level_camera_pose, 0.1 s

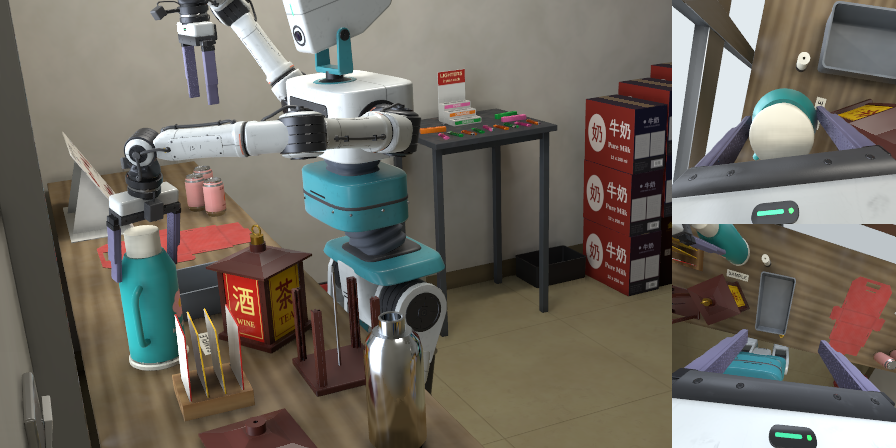R -327 299 1948, 0 100 0, -45 0 89, 128. L -428 580 1603, -16 97 16, 74 1 68, 116. Base. Camera 783, -2 31 95, 100 7 0
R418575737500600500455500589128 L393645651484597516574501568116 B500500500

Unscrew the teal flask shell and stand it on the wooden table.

L393646651479597508538500592106
